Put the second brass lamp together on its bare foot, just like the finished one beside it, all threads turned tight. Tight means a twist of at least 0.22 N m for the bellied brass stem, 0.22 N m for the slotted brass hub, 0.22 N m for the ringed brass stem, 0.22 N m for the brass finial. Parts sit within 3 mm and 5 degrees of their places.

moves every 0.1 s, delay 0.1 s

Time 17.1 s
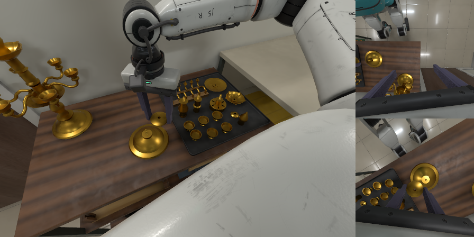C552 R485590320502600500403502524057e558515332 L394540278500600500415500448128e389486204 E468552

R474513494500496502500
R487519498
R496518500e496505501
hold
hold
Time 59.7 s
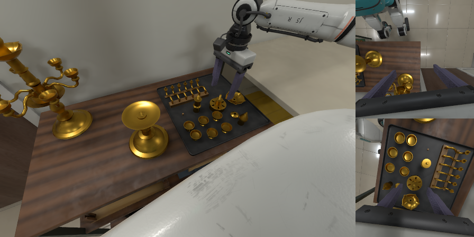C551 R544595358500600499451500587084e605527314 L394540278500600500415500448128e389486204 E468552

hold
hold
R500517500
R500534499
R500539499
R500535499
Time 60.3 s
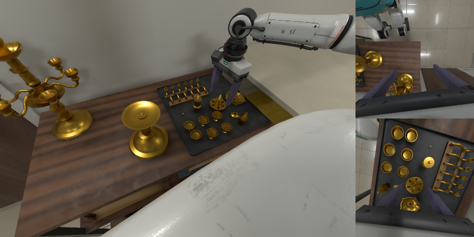C551 R544602358500600500451501587084e605529315 L394540278500600500415500448128e389486204 E468552

R500527499
R500517500501499500500
R500508500
hold
hold
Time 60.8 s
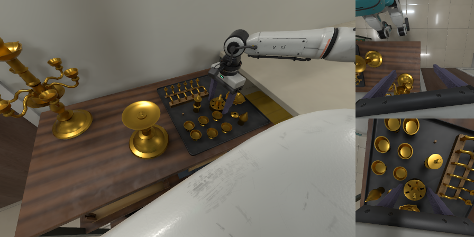C551 R544615358501600500450500587084e604532316 L394540278500600500415500448128e389486204 E468552

hold
R500500500500500500460
R500500500500500500460
R500500500500500500460
R500500500500500500460
R500500500500500500490
R500500500500500500490
R500492500500500500490e500495499
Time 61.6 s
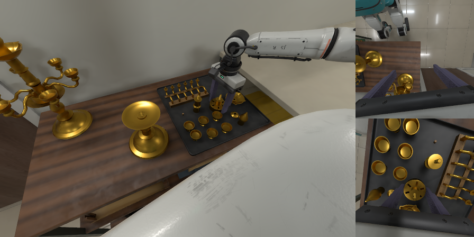C551 R544615358500600500450500587071e604532315 L394540278500600500415500448128e389486204 E468552

R500479500
R498467501
R497463499500499500500
R495465497500497500500
R492468495500495500500
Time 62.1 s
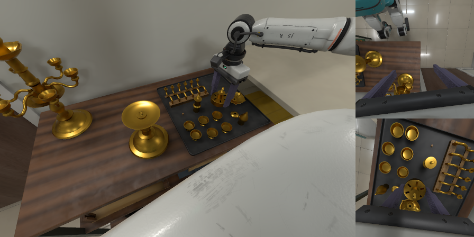C552 R544604358500600500450500586071e605529314 L394540278500600500415500448128e389486204 E468552

R489471494500492500500
R486473492500490500500
R483474490500488500500
R480475488500486500500
R476476486500484500500e487487508
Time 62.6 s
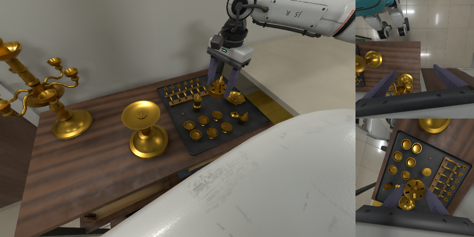C552 R538589354500600500436500577071e602525316 L394540278500600500415500448128e389486204 E468552

R473477484500482500500e484485509
R470478482500479500500e482486510
R468480481500477500500e478486511
R465481480500475500500e476485511
R462482478500473501500e472485511
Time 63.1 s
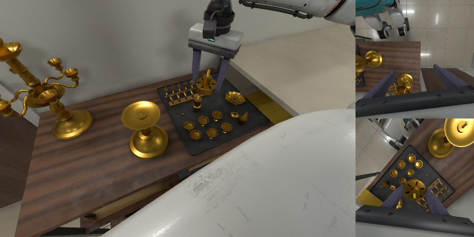C552 R522578345501600501413500549071e593518322 L394540278500600500415500448128e389486204 E468552

R459484475499471501500e468485511
R457485474500469500500e463486511
R454487473500468500500e459486510
R452489472500467501500e456488508
R453491472500467501500e455490505
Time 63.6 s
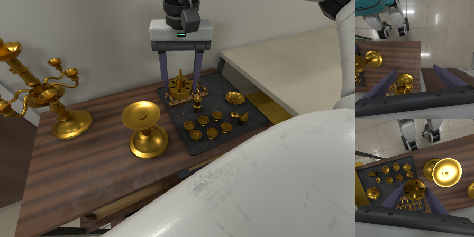C552 R499570332500600500400501494071e573510328 L394540278500600500415500448128e389486204 E468552

R455494473500468501500e454493503
R459498476500471501500e459496501
R467501480500477501500e466497499
R478506487500484500500
R489511493500492500500
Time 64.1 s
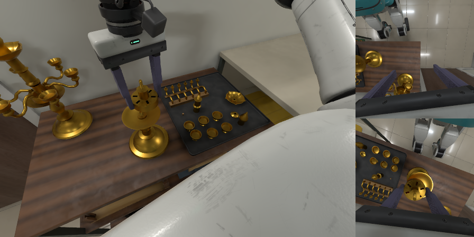C552 R476568319500600500419500441071e550507330 L394540278500600500415500448128e389486204 E468552

R496511498500498501500
hold
R501499500500500500500
hold
hold
R500500500
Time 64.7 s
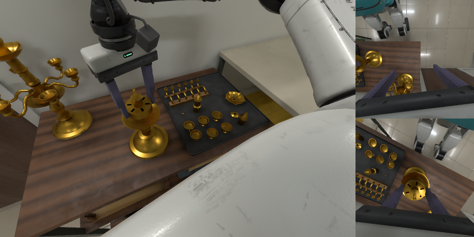C552 R473573317499600500424500435071e547509330 L394540278500600500415500448128e389486204 E468552

R499502499501500500500
R499504499
R500504500
R501502500
hold
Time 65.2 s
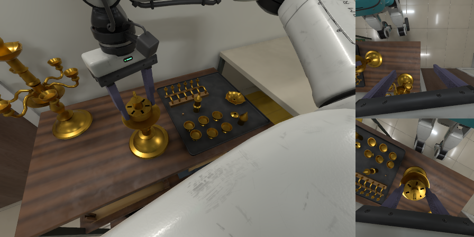C552 R473575317500600501424500435071e547509331 L394540278500600500415500448128e389486204 E468552

hold
hold
R500502500
R500506500500504500500
R500504500500523500500
R500500501500543500500
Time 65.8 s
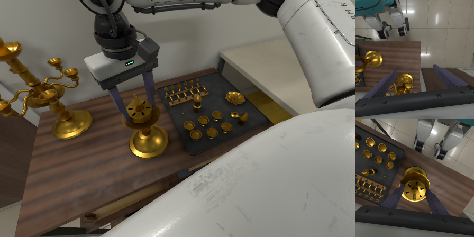C552 R473577317500600501423500437071e547510331 L394540278500600500415500448128e389486204 E468552

R500500501500552501500e501491497
R501500501500554501500
R501500501500555501500e502490496
R501500501500555501500
R501500501500554501500
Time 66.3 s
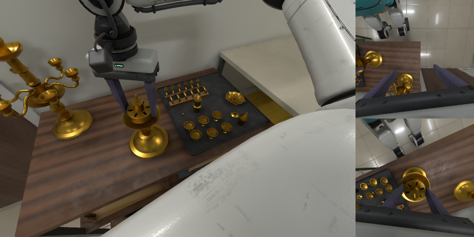C551 R473577317500600501403500525071e547506330 L394540278500600500415500448128e389486204 E468552

R501500500500554501500e502489496
R501500500500554501500
R501500500500554501500
R502500500501555501500e502487494
R502500500501555501500
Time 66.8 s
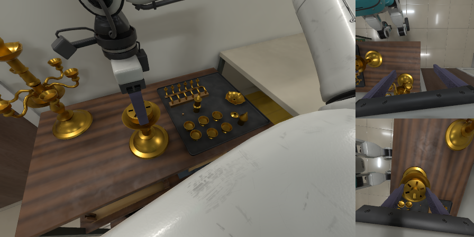C551 R473577317500600500472500596071e547501327 L394540278500600500415500448128e389486204 E468552

R502500500500554500500e500486492
R501500499500554500500
R501500499500554500500
R501500499500554500500
R501500499500554500500e497485490
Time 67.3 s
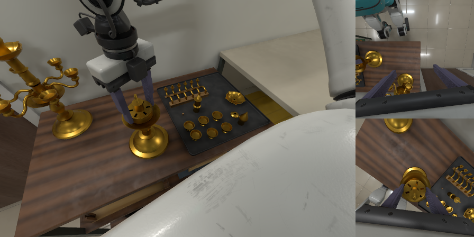C552 R473577317499600500568500573071e546494323 L394540278500600500415500448128e389486204 E468552

R501500499500554501500
R500500499500554501500
R500500499499555501500e496485488
R500500499499555501500
R500500499500554501500
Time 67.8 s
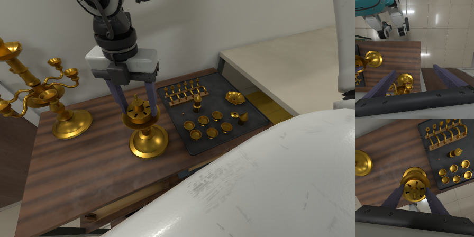C552 R473577317500600501598500478071e544486317 L394540278500600500415500448128e389486204 E468552

R499500499500554502500
R499502500500550502512
R499502500500531501500
R499502500501511501500
hold
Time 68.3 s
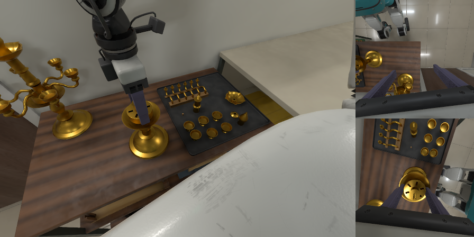C551 R473577317500600500545500410071e541479311 L394540278500600500415500448128e389486204 E468552

hold
hold
hold
hold
R501500500500495500500
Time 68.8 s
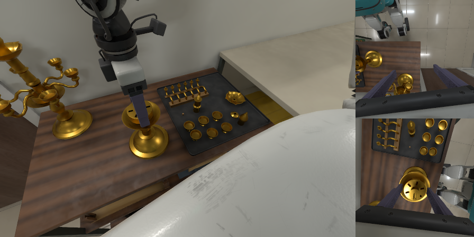C551 R473578317500600501543501410083e541479311 L394540278500600500415500448128e389486204 E468552

R500500500500475500500
R500500500500453500500
R500500500500443500500e507514514
R500500500500441500500
R500500500501441499500
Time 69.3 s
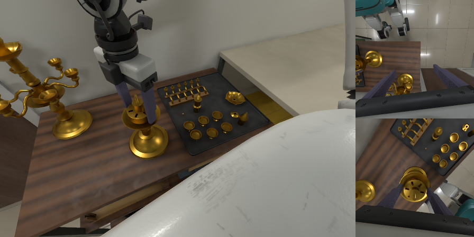C552 R473578316499600500586501450083e543484316 L394540278500600500415500448128e389486204 E468552

R500500501501442499500
R500500500500442500500
R500500500500441500500
R501500500500441500500e502513508
R500500500500441499500
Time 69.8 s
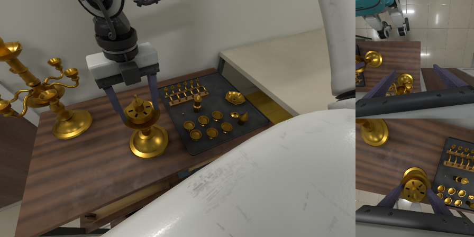C551 R473578317499600501583500556083e546493323 L394540278500600500415500448128e389486204 E468552

R500500500500441499500
R500501500500442500500
R500500500500442500500e502511506
R500500500500441500500
R500500500500441499500
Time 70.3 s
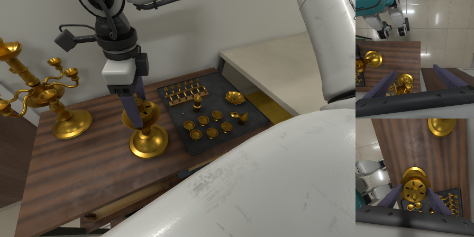C552 R473577317500600500486500599083e547500327 L394540278500600500415500448128e389486204 E468552

R500500500500441499500e500510505
R500500500500442500500
R501500500500442500500
R501501500500441499500e500511504
R500500500500441499500
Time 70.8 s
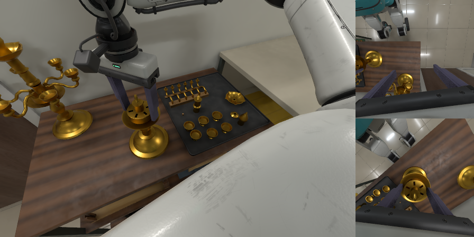C551 R473578317500600500409500541083e547507330 L394540278500600500415500448128e389486204 E468552

R499500500500441500500e499509503
R500500500500441500500
R500500500500441500500
R500500500500441500500e499507502
R500500500500442500500
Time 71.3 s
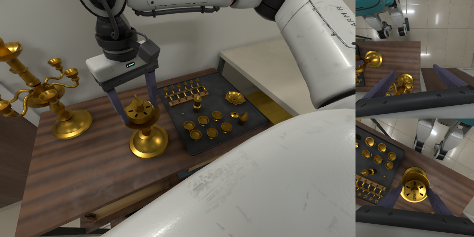C551 R473578317500600500432500427083e547513332 L394540278500600500415500448128e389486204 E468552

R500500500500446500500
R500500500500466500500
R500500501501488500500
hold
hold
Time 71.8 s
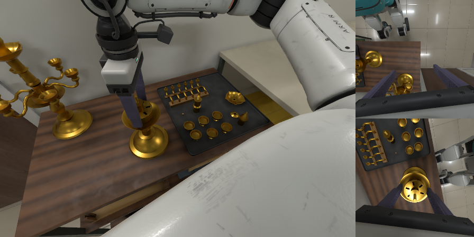C552 R473578317499600500500500400083e547516332 L394540278500600500415500448128e389486204 E468552

R500500500500500500460
R500500499500500500460
R500500499500501500460
R500500500
R500500500500500500460
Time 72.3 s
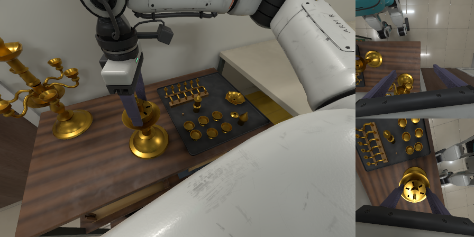C551 R473578317499600501499501400072e546515332 L394540278500600500415500448128e389486204 E468552

R500500500500500500490
R500500500500504500490
R500500500500524500490e500494498
R500500500499547500500
R500500501499557500500
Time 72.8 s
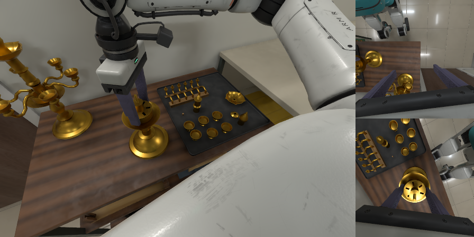C551 R473577317500600501474501403071e546514332 L394540278500600500415500448128e389486204 E468552

R500500501499558500500e500489497
R500500501500559500500
R500500501500559500500
R500500501500559500500
R501500501500559500500e502491497
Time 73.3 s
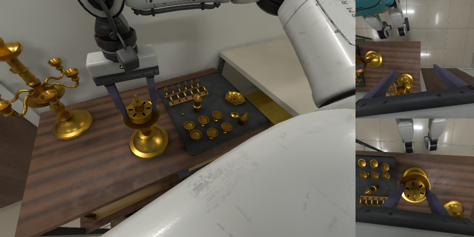C551 R473578317500600500402501481071e546509331 L394540278500600500415500448128e389486204 E468552

R501500501500558500500
R501500501500558500500e502489496
R501500501500559500500
R501500501500559500500
R501500501500559500500e501487494
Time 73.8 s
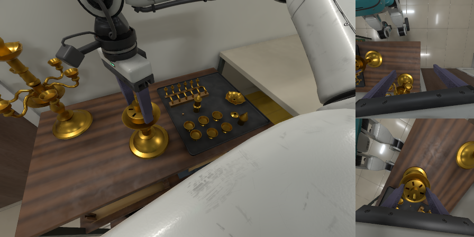C551 R473578317500600500440501580071e546504329 L394540278500600500415500448128e389486204 E468552

R501500501500559500500
R501500501501558500500
R501500501501558500500
R501500501500559500500e499485492
R501500500500559500500
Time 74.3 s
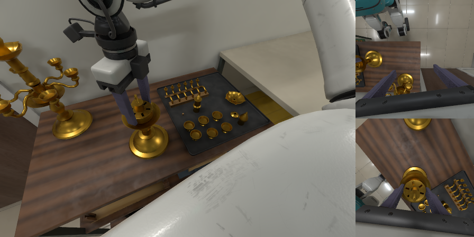C551 R473578317500600499545501589071e546498326 L394540278500600500415500448128e389486204 E468552

R501500500500559500500
R501500500500558500500
R501500500500558500500e496483488
R501500500500559500500
R501500500500559500500
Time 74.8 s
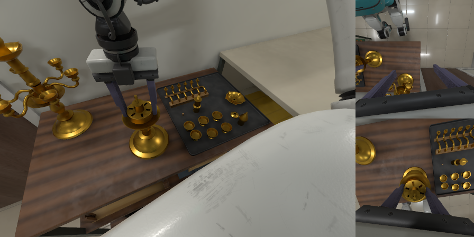C551 R473578317499600500600501498071e545489320 L394540278500600500415500448128e389486204 E468552

R501500500500558500500
R500500500500558500500e492482483
R500500500500555500512
R500500501500534500500
R500500501500511499500
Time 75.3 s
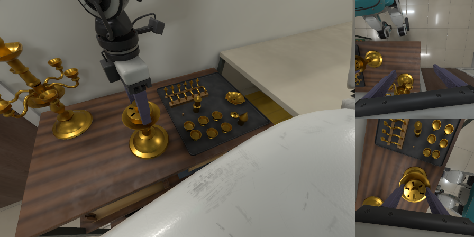C551 R473578317499600500548500412071e542480312 L394540278500600500415500448128e389486204 E468552

hold
hold
R500500499500500500500
R500500499500496500500
R500500500500475500500
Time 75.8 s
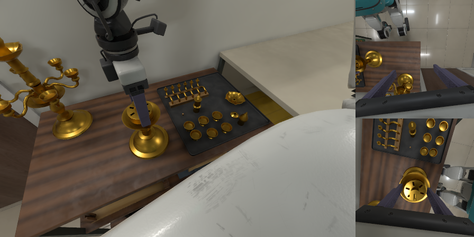C551 R473578317500600500545500411083e541480311 L394540278500600500415500448128e389486204 E468552

R500500500500453500500
R500500500500443500500
R500500500500441500500
R500500500500441500500
R500500500500441500500e504515511
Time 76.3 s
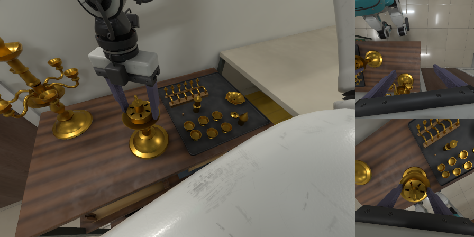C551 R473578317500600500598500483083e544487318 L394540278500600500415500448128e389486204 E468552

R500500500500441500500
R500500500500442500500
R500501500500442500500
R500501500500441500500e502512507
R500500499500441500500
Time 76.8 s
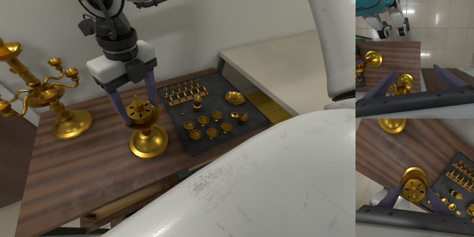C551 R473578317500600500559500581083e546495324 L394540278500600500415500448128e389486204 E468552

R500499500500441500500
R500500500500441500500
R500501500500442500500e500510505
R500501500500442500500
R500500500500441500500
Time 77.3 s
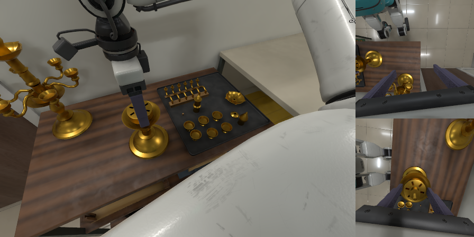C552 R473578317500600500453500588083e547502328 L394540278500600500415500448128e389486204 E468552

R500500500500441499500
R500500499500441499500e498508503
R500500499500441500500
R501500500500441500500
R500500500500442500500
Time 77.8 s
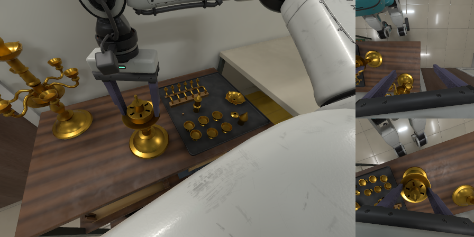C551 R473578317500600500400500495083e547508330 L394540278500600500415500448128e389486204 E468552

R500500500500442499500e498507502
R499500500500441500500
R500500500500441500500
R500501500500441500500e499507502
R500501500500445500500
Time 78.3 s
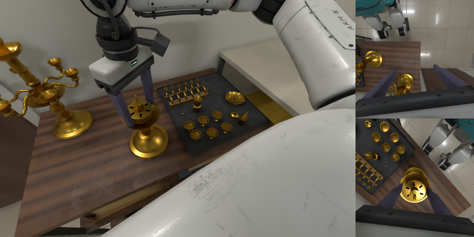C551 R473578317500600500461500408083e547514332 L394540278500600500415500448128e389486204 E468552

R500500500500466500500
hold
R500499500501499500500
hold
R500500500500500500460
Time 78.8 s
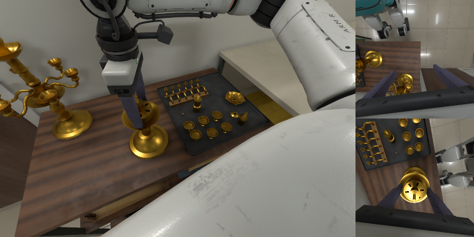C551 R473578317500600500501500400083e546515332 L394540278500600500415500448128e389486204 E468552

R500500500500500500460
R500500500500500500460
R500500500500500500460
R500500499499504500490
R500500499500525500490
